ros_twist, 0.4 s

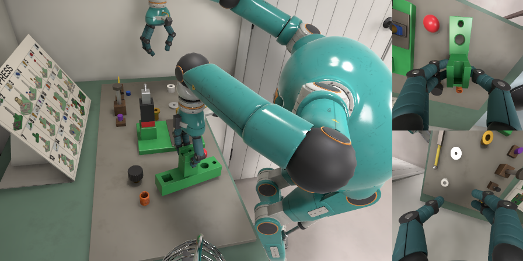R 605 -71 207, 0 -1 -100, 65 76 0, 51, tips 0 -35 145, 12 34 146, -12 34 146. L 388 350 111, 0 0 -100, -66 75 0, 30, tips 0 25 145, 12 -22 146, -12 -22 146. Base. Camera 279 871 599, 14 -78 -61, -97 -22 5

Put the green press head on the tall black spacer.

right_twist: {linear: {x: 0.000, y: 0.000, z: 0.000}, angular: {x: 0.00, y: 0.00, z: 0.00}}
right_gripper: {position: 0.051}
right_thumb: {thumb_x: 0.000, thumb_y: 0.000, thumb_z: 0.000}
right_index: {index_x: 0.000, index_y: 0.000, index_z: 0.000}
right_middle: {middle_x: 0.000, middle_y: 0.000, middle_z: 0.000}
left_twist: {linear: {x: 0.082, y: -0.124, z: 0.169}, angular: {x: 0.00, y: 0.02, z: -0.19}}
left_gripper: {position: 0.015}
left_thumb: {thumb_x: 0.000, thumb_y: 0.000, thumb_z: 0.000}
left_index: {index_x: 0.000, index_y: 0.000, index_z: 0.000}
left_middle: {middle_x: 0.000, middle_y: 0.000, middle_z: 0.000}
cmd_vel: {linear: {x: 0.000, y: 0.000}, angular: {z: 0.000}}
